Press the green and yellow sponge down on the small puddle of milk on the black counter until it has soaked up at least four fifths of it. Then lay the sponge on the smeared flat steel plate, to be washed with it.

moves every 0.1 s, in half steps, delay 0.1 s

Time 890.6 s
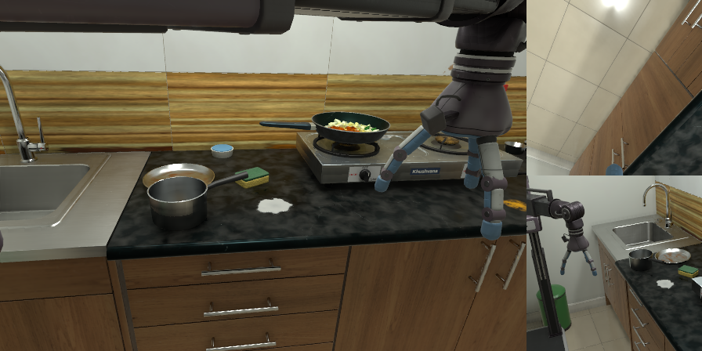C524 R563545350500600500486500599142t500418647i571541647m429541647e544484333

hold
R493500510504504497500t500506500i495497500m505497500
R483500525505512494500t500512500i490494500m510494500
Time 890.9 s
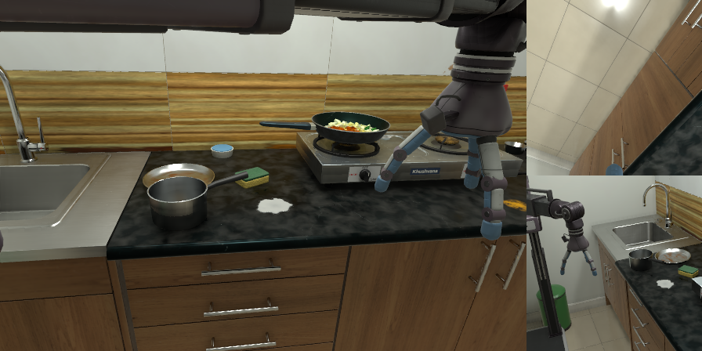C524 R563545350500600500486500599142t500418647i571541647m429541647e544484333

R467498548510522489500i490494500m510494500
R452496574517534484500t500509499i491495499m509495499
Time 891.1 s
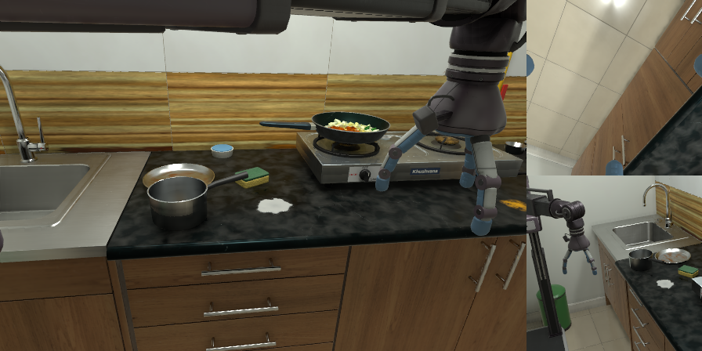C524 R562545352502600502489499599131t500427647i564537647m436537647e542484334

R437494600523546480500t500506500i492495500m508495500
R423490620529556478500t500506500i497498500m503498500
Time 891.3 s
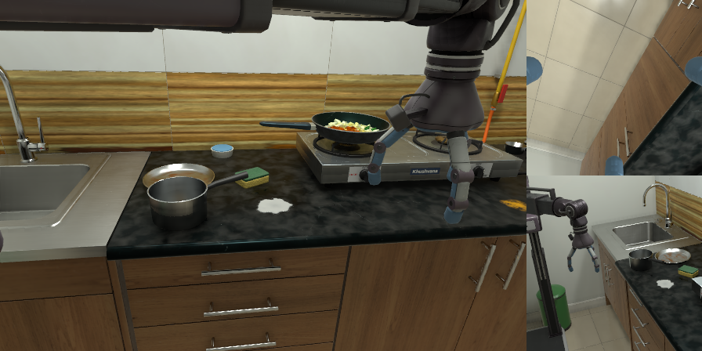C524 R558545358507600506499495600120t500432647i558534647m442534647e538484336

R414486634531562482500
R410484641535562484500t500502501i490494500m510494500
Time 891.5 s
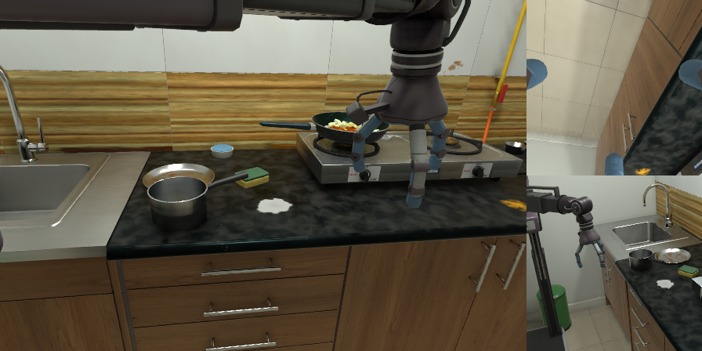C524 R552544368514598511514487598113t500435647i556532647m444532647e529484341

R409482643536562486500t500497500i498499500m502499500
R409480643536562491500t500502500
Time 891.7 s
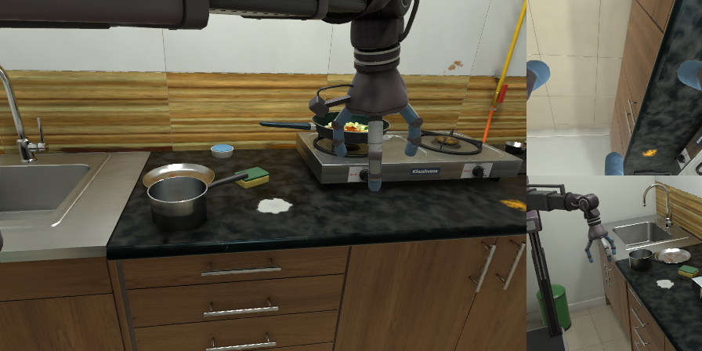C524 R545543379521596517529477593107t500436647i552530647m448530647e519484347

R409480643537562494500t500511500i490495500m510495500
R409480644537562498500t500503500i501501500m499501500
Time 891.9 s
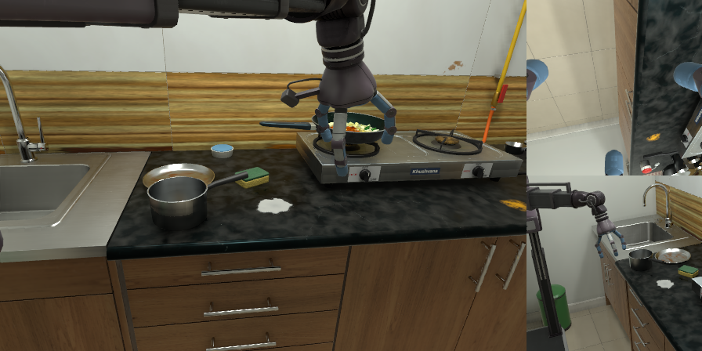C524 R538541391527594522544467584108t500436647i553530647m447530647e510484354

R409480643536560500500
R409482643537560503500
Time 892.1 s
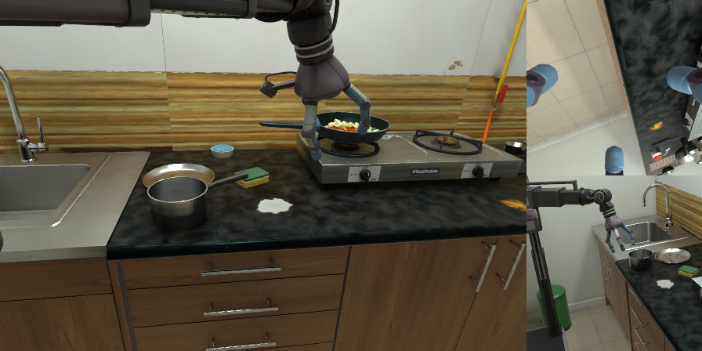C524 R531540403532591526557459572098t500441647i548528647m451528647e502484362

R409482643536560504500
R410484645536558509500
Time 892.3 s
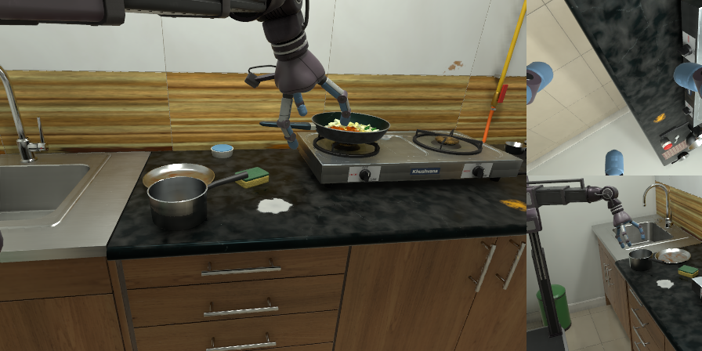C524 R524538414537588529568453557106t500438647i552530647m447530647e494484371

R410486645535558511500
R410488645534556512500
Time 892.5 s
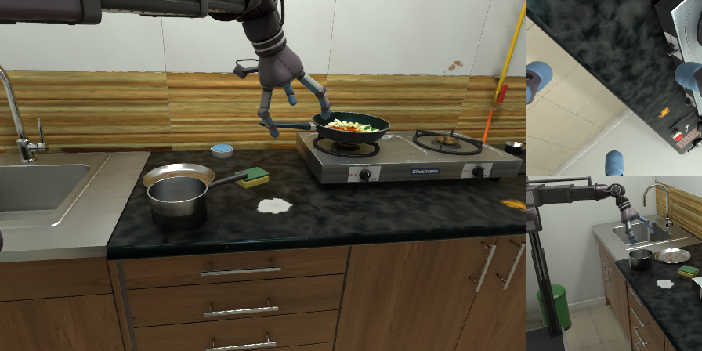C524 R517537426540586531576450541107t500438647i553531647m447531647e486484380

R410488645533556514500
R410490645533556514500
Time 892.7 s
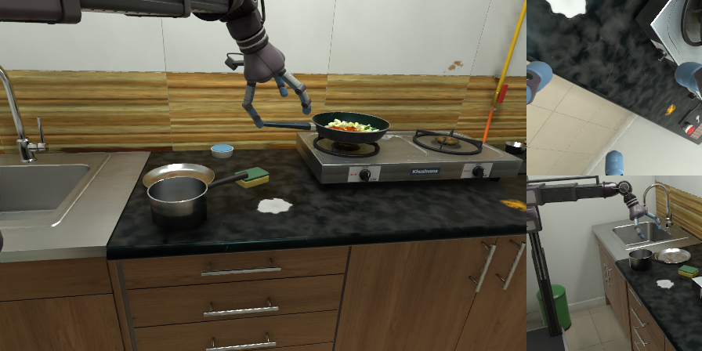C524 R510536437542585533583450524107t500438647i553531647m447531647e479484390

R410492645532556516500
R413494644531556518500
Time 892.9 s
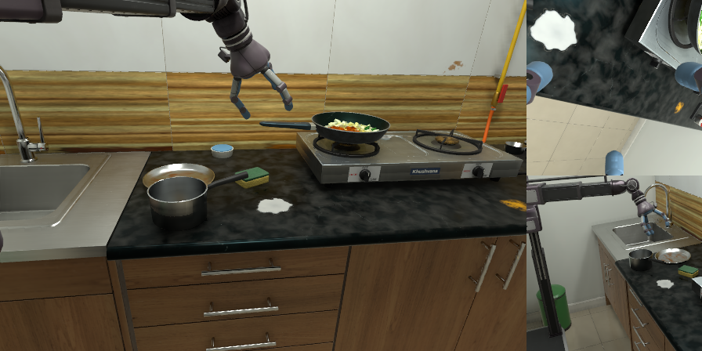C524 R502535449544583534587452506107t500438647i553531647m447531647e472484401

R417496637530554520500
R422498626529548519500
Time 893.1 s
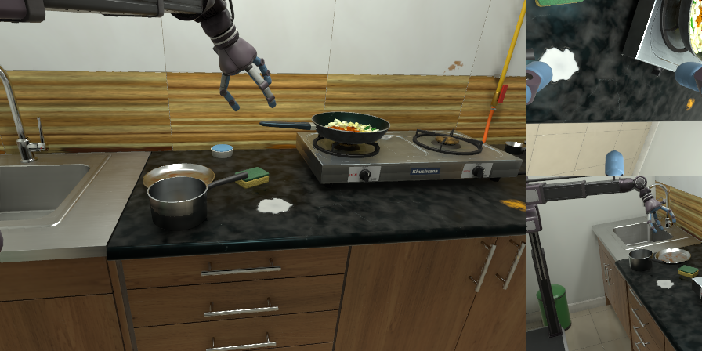C524 R495535461545583534589456488107t500438647i553531647m447531647e466484412

R433498609523542516500
R445498589520534514500
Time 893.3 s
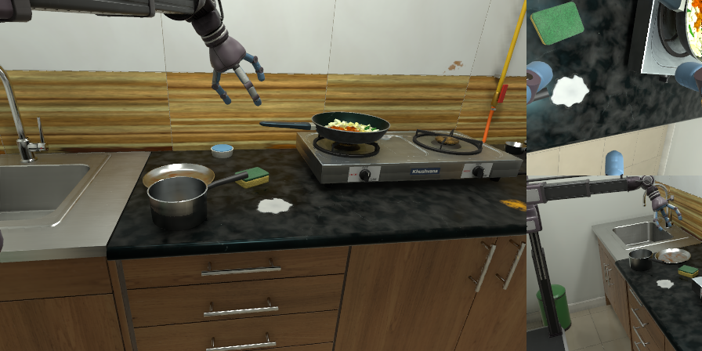C524 R489535471545582534589463473107t500438647i553531647m447531647e460484423

R457498568515526510500
R469498549512518508500
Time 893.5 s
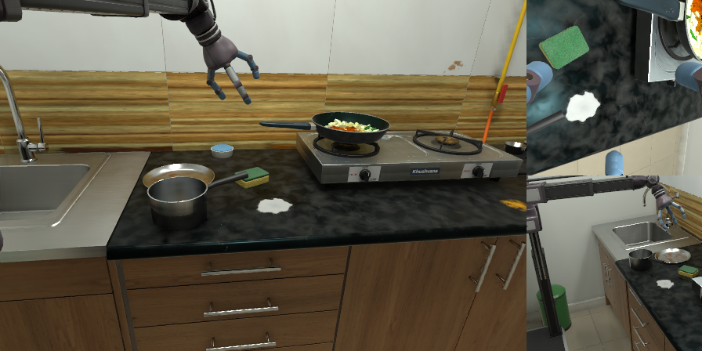C524 R485535478545582534587467463107t500438647i553531647m447531647e455484431

R480498530506512505500
R490500515
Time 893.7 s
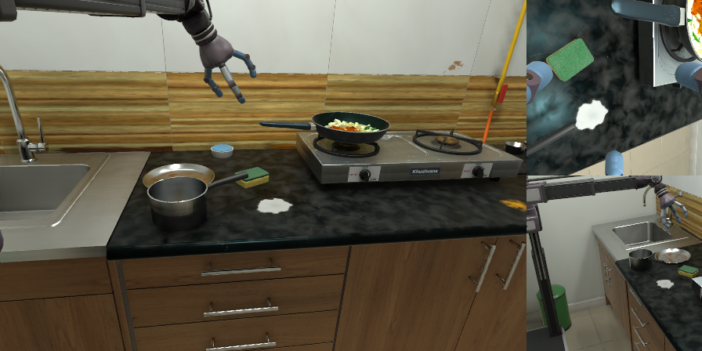C524 R482535482545582534586470458107t500438647i553531647m447531647e453484435

R497500505
hold
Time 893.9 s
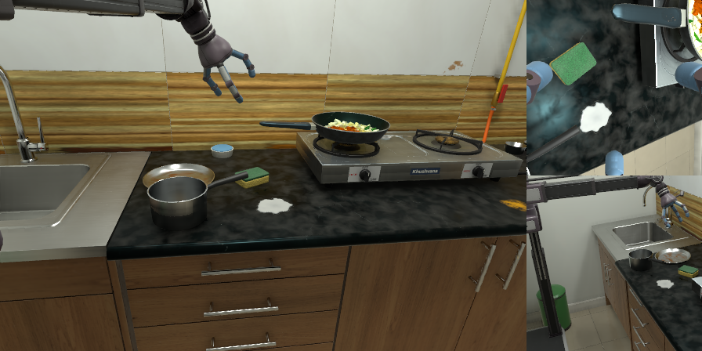C524 R481535483545582534585471456107t500438647i553531647m447531647e452484437

hold
hold
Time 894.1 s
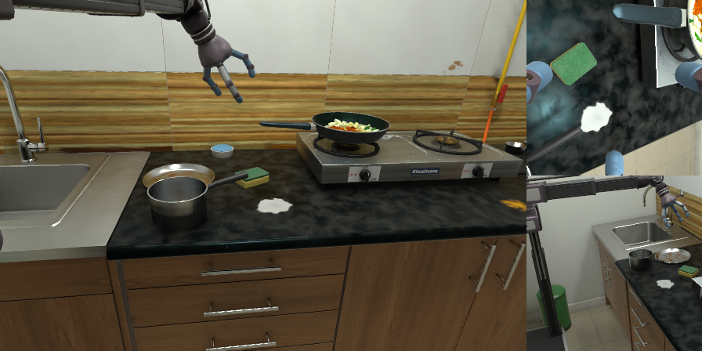C524 R481535483545583534585472456107t500438647i553531647m447531647e452484437

R500506500e498508499
R500514500e498516499
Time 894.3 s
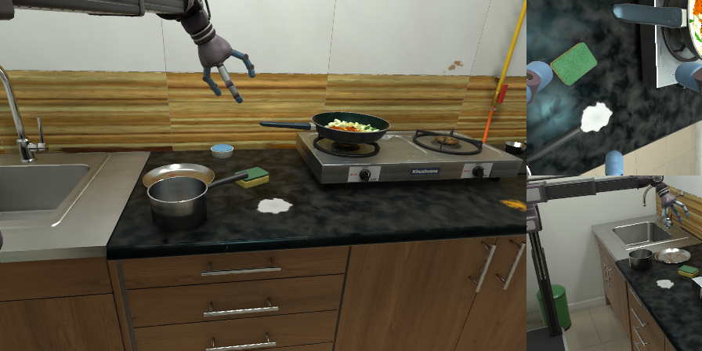C524 R481535483545583534585472456107t500438647i553531647m447531647e452484437

R500526500e498528499
R500536500e500538500
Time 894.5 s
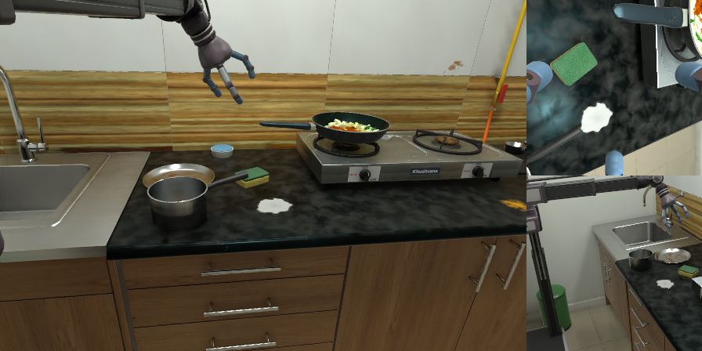C524 R481536483545582534585472456107t500438647i553531647m447531647e452484437

R502548501e502546501
R502560501e504554502
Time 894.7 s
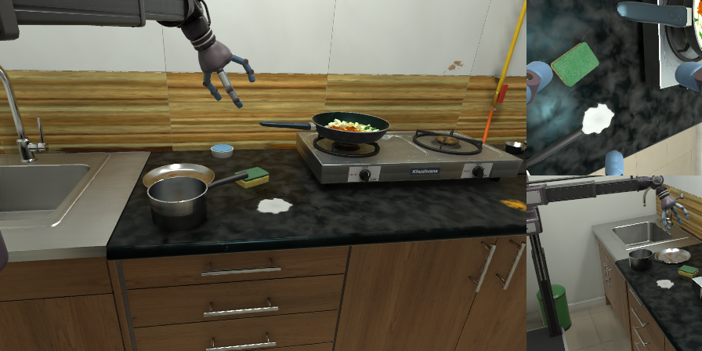C524 R481539483545582534585472456107t500438647i553531647m447531647e452487437

R500570500e504560504
R500574500e504560504
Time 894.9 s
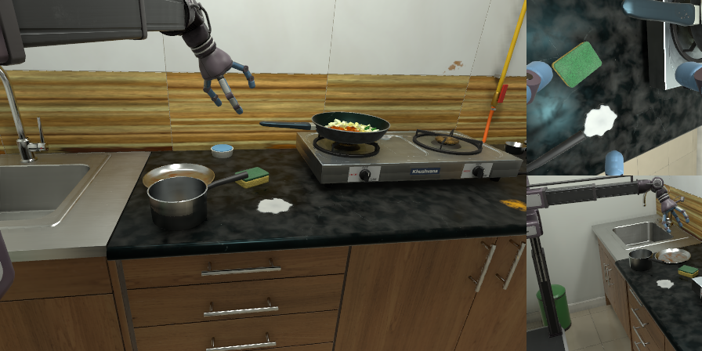C524 R481543483545583534585472456107t500438647i553531647m447531647e452491438

R500570500e504560502
R501570498e502560501
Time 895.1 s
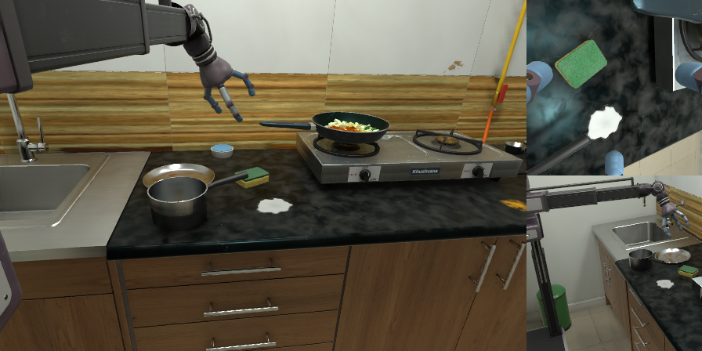C524 R481549483544583533585472456107t500438647i553531647m447531647e452496438

R501568498e500560500
R500566500e500560500
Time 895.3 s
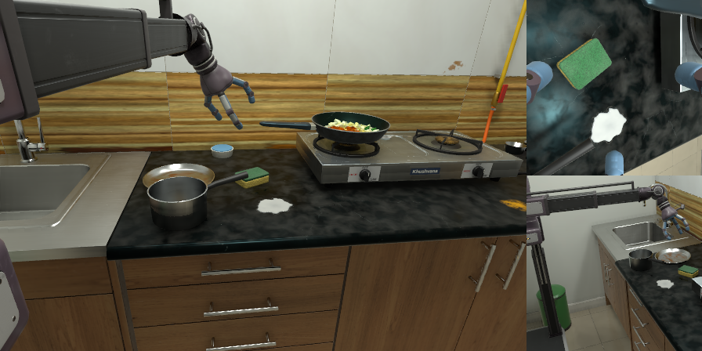C524 R481554483544583533585472456107t500438647i553531647m447531647e452501438

R500570500e502560501
R500570500e502560501
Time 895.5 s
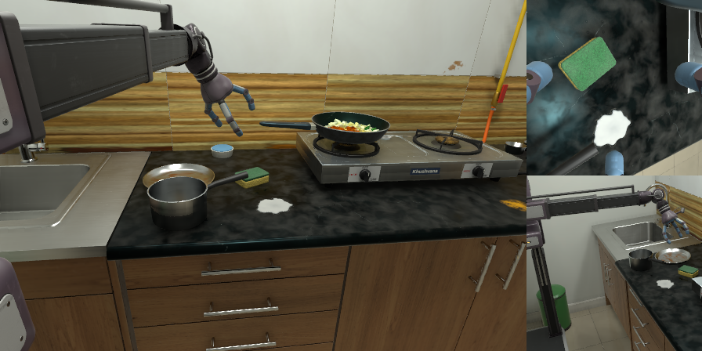C524 R482559483544583533585472456107t500438647i553531647m447531647e453506438

R500570500e502560501
R500568500e500560500
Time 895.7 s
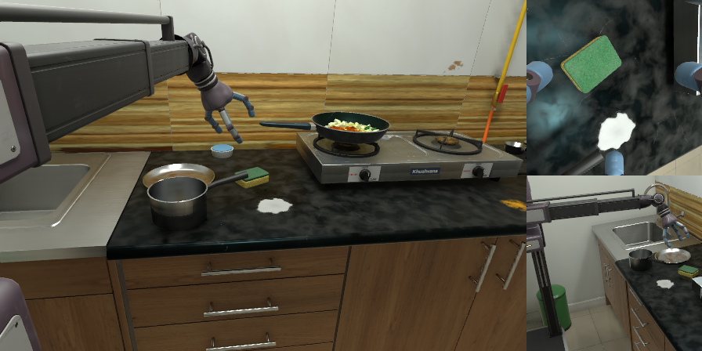C524 R481564483544583533585472456107t500438647i553531647m447531647e453511438

R500568500e500560500
R500568500e500560500
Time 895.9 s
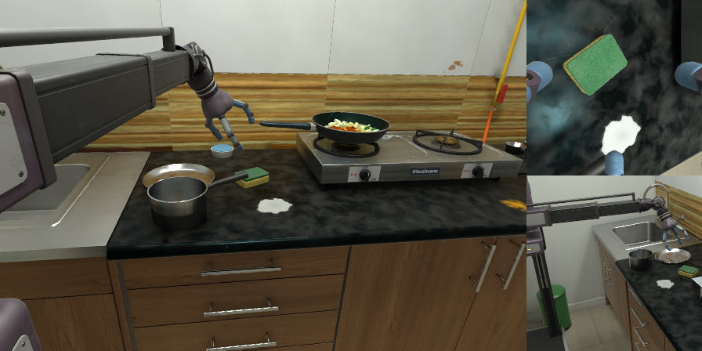C524 R481569483544583533585472456107t500438647i553531647m447531647e453516438

R500566500e500560500
R500568500e500560500
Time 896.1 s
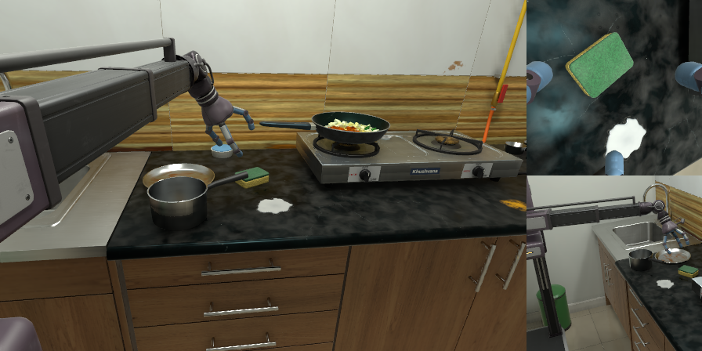C524 R481574483544583533585472456107t500438647i553531647m447531647e453521438

R500570500e500560500
R500570500e500560500
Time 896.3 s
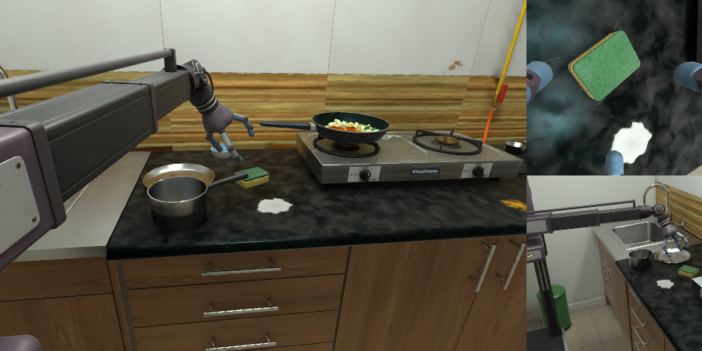C524 R481579483544583533585472456107t500438647i553531647m447531647e452526438

R501568498e500560500
R501566498e499560497
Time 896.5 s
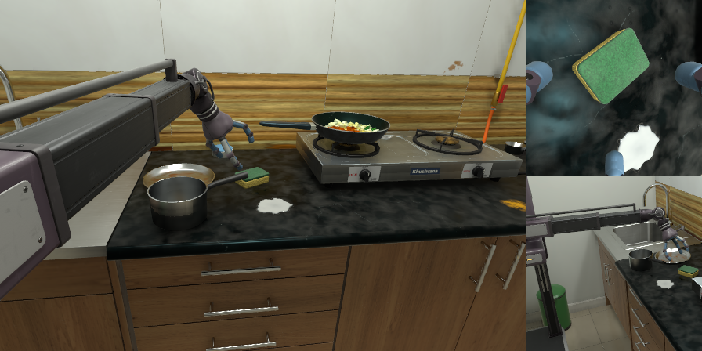C524 R481584483544583533585472456107t500438647i553531647m447531647e453531438

R501568498e500560500
R500568500e500560500
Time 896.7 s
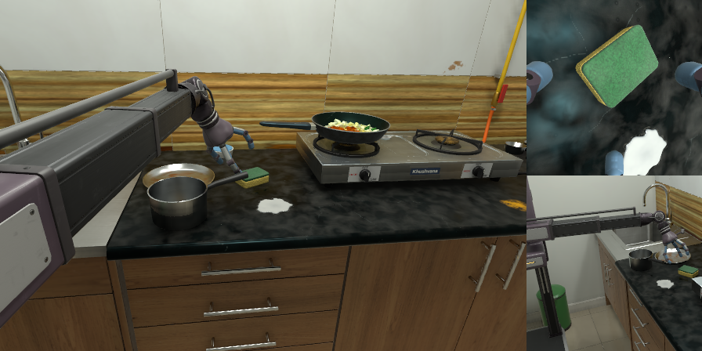C524 R482589483544583533585472456107t500438647i553531647m447531647e453536438

R500562500e498560499
R500554500e494558495
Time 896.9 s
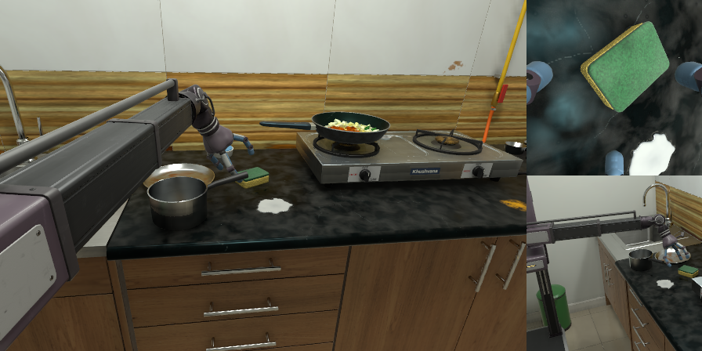C524 R482594483544583533585472456107t500438647i553531647m447531647e452541438

R500540500e494546495
R500526500e496530498
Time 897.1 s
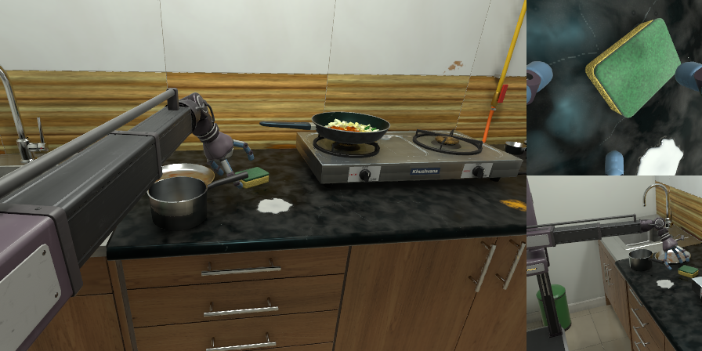C524 R482598483545583534585472456107t500438647i553531647m447531647e452546438

hold
hold
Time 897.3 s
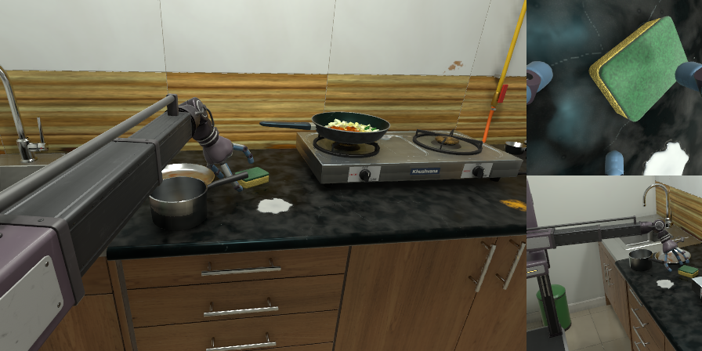C524 R482600483545582534585471456107t500438647i553531647m447531647e452549437

hold
hold
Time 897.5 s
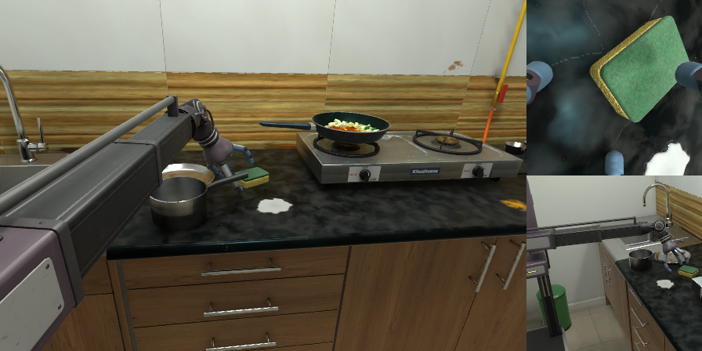C524 R482600483545582534585471456107t500438647i553531647m447531647e452550437

R507502508499500502500
R518506518497502505500t500502500i499499500m501499500
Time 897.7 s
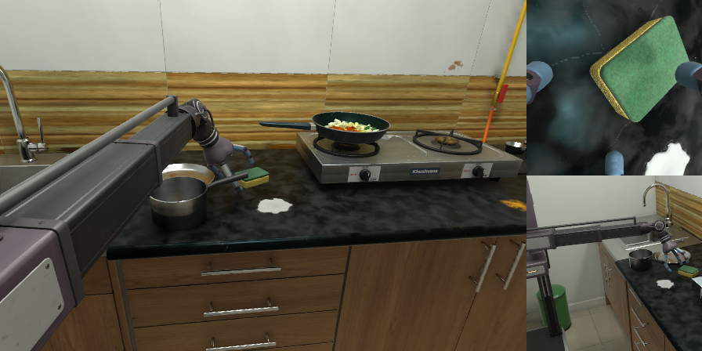C524 R482600483545582534585471456107t500438647i553531647m447531647e452550437

R534510530495502506500t500505500i494496500m506496500
R546512538494502508500i492495500m508495500
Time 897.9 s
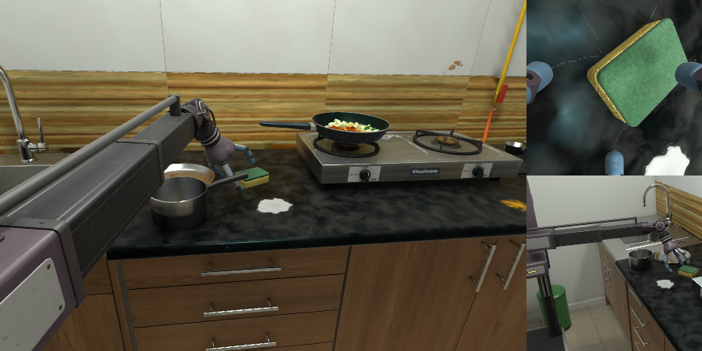C524 R483601485544583533585472456106t500439647i553530647m447530647e453550439

R549510540495500506500i497498500m503498500
R547508536497500505500t500502500i497498500m503498500
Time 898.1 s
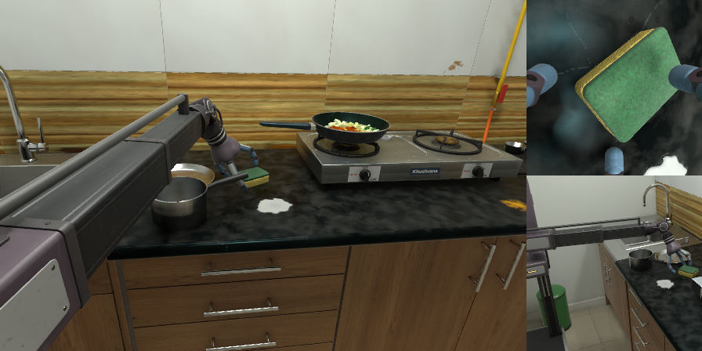C524 R487602488543585531586473456096t500442647i547527647m452527647e457550443

R539504528498500504500
R528504520t500502500
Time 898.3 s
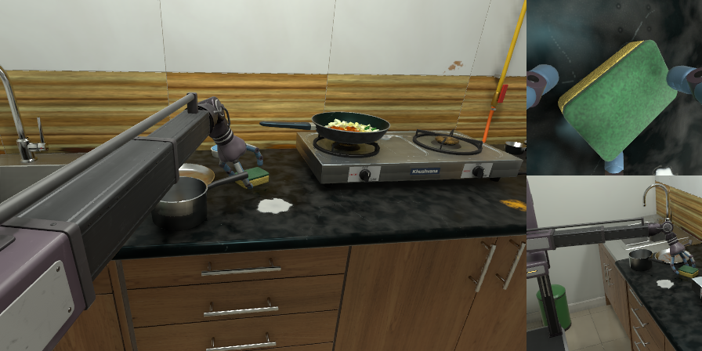C524 R490603491541586531586474456094t500443647i547527647m453527647e461550446

R516502512499500502500t500504500
hold
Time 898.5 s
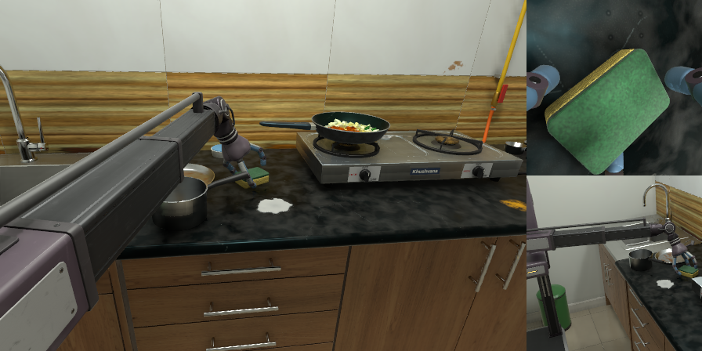C524 R493603493541586530586475456092t500444647i546526647m454526647e464550449

Rt500501500i497498500m503498500
Rt500500499i498499500m502499500
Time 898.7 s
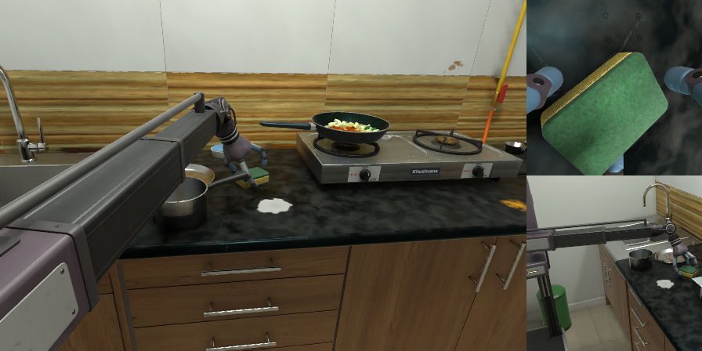C524 R493603493541586530586475456090t500447647i546526647m454526647e465550450

Rt500506500i494497500m506497500
Rt500511500i490495500m510495500
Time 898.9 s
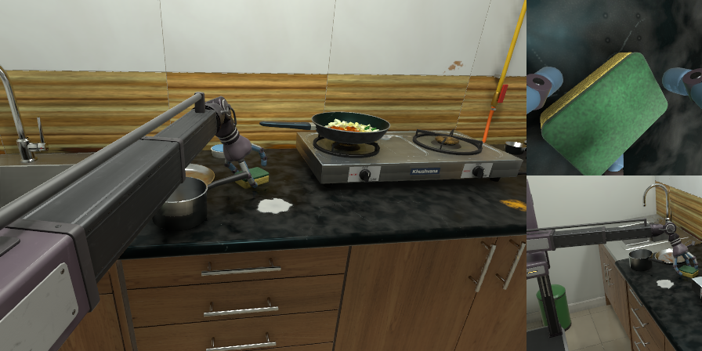C524 R493603493541586530586475456088t500446647i544525647m456525647e465550450

Rt500512500i490494500m510494500
R500498500t500512500i489494500m511494500
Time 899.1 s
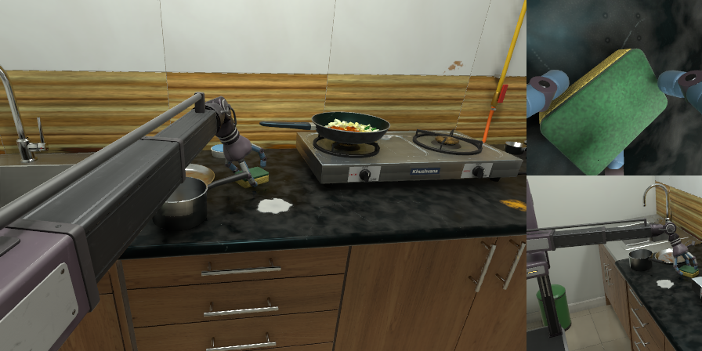C524 R493603493541586530586475456075t500453647i539523647m461523647e465550450

Rt500512499i495497499m509494499
Rt500505499i495497499m505496499
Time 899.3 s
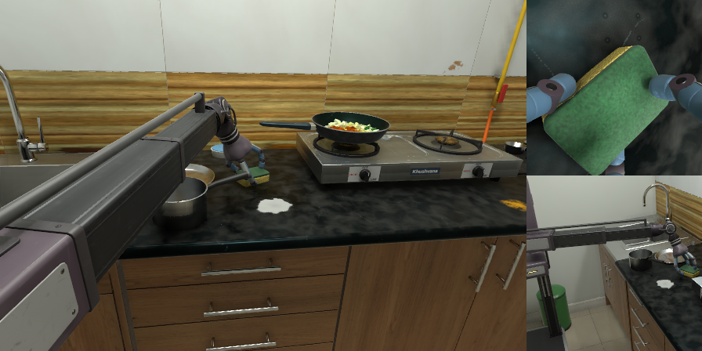C524 R493603493541586530586475456064t500459647i533519647m465521647e465550450

Rt500506499i496498499m505496499
Rt500503500m503497499
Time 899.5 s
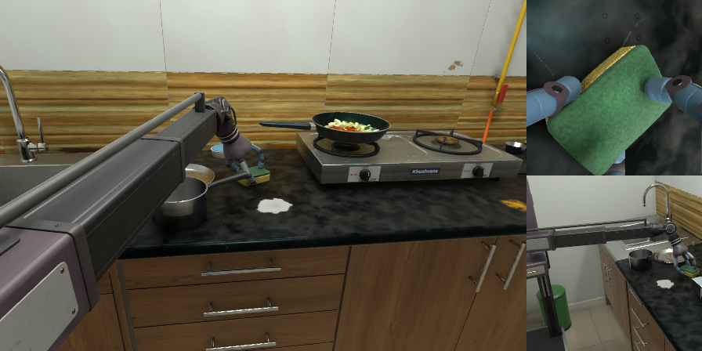C524 R493603493541586530586475456060t500461647i531518646m467520647e465550450

Rt500504500m504497499
Rm504496499
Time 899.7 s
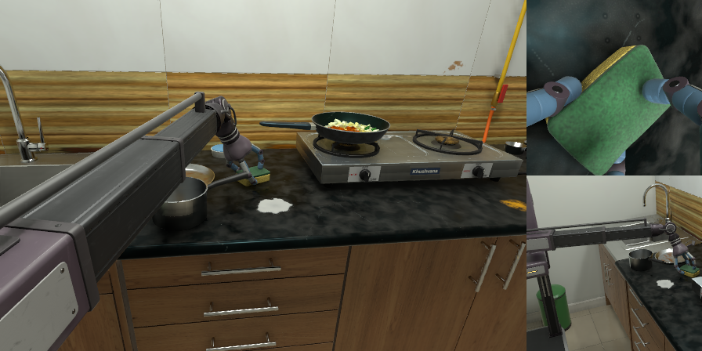C524 R493603493541586530586475456057t500462647i529517646m467521647e465550450

Ri499499500
hold
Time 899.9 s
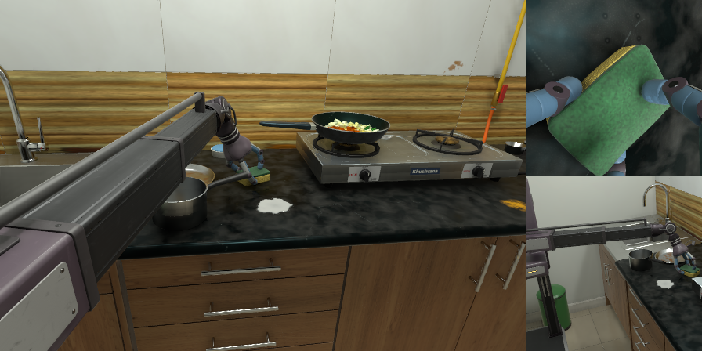C524 R493603493541586530586475456057t500462647i529517646m468521647e465550450

Rt500504499i499499500m504496499
hold
